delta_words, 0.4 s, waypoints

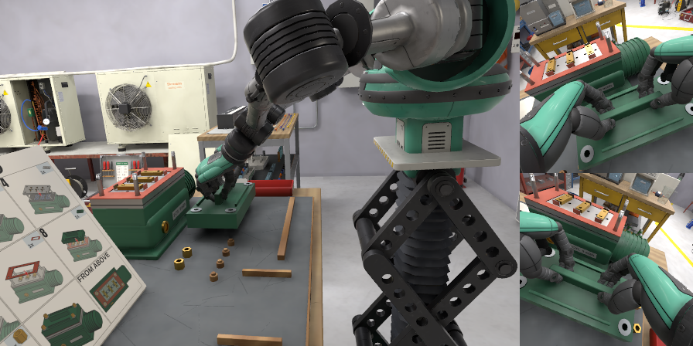R -100 277 920, -9 94 -34, -99 -3 16, 7, tips 15 35 123, 25 57 125, 6 58 125, -10 43 56, -22 42 51. L -114 279 831, 2 93 36, 99 4 -16, 7, tips 15 -35 124, 25 -57 126, 6 -58 126, -10 -43 56, -22 -41 51. Base. Camera 374, -2 27 96, 100 6 0

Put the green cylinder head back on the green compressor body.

R left 24 up 157 near 30 tipaway 0 close 7t506542474i493477488m499480487r500500500l500500500 L left 24 up 156 near 31 tipaway 0 close 7t506457473i494526487m499523486r500500500l500500500 B500500500
